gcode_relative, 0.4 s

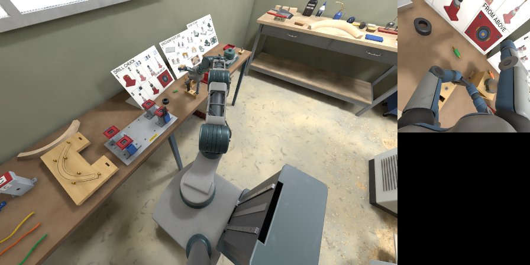R 560 -585 939, 67 0 -75, -1 -100 0, 22, tips 0 -20 156, 107 0 151, 0 21 156, -107 0 151. Base. Head -55 55. Camera -19 104 1545, 33 -47 -82, -82 -57 0

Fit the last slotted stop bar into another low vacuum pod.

G91 G1 X-0.1 Y0.6 Z38.3 A0.0 B0.0 C0.0 S7.2
M100 (index) -4.3 0.0 1.9
M100 (ring) 4.2 0.0 2.9
